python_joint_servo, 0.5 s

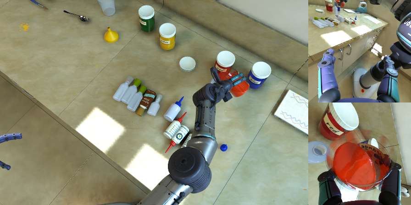R joints 106 59 48 47 -123 -37 97, 440 -593 101, 49 -71 -51, -7 -61 79, 49, tips 0 -29 95, 8 30 96, -8 33 97. L joints 132 39 17 103 29 -64 -28, 302 106 123, -20 -92 -33, -97 14 20, 83, tips 0 50 96, 8 -49 97, -8 -49 97. Torso joints 270. Camera 66 -311 840, 41 -2 -91, -13 -99 -4
right.servo_j([1.851, 1.038, 0.830, 0.828, -2.140, -0.653, 1.693])
right.gripper.move(0.049)
right.move_thumb(0.000, -0.029, 0.095)
right.move_index(0.008, 0.030, 0.096)
right.move_middle(-0.008, 0.033, 0.097)
left.servo_j([2.311, 0.687, 0.291, 1.803, 0.502, -1.119, -0.490])
left.gripper.move(0.083)
left.move_thumb(0.000, 0.050, 0.096)
left.move_index(0.008, -0.049, 0.097)
left.move_middle(-0.008, -0.049, 0.097)
torso.move(0.270)

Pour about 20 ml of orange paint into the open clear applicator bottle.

right.servo_j([1.845, 1.034, 0.827, 0.828, -2.147, -0.652, 1.704])
right.gripper.move(0.034)
right.move_thumb(0.000, 0.012, 0.073)
right.move_index(0.008, -0.009, 0.082)
right.move_middle(-0.008, -0.006, 0.084)
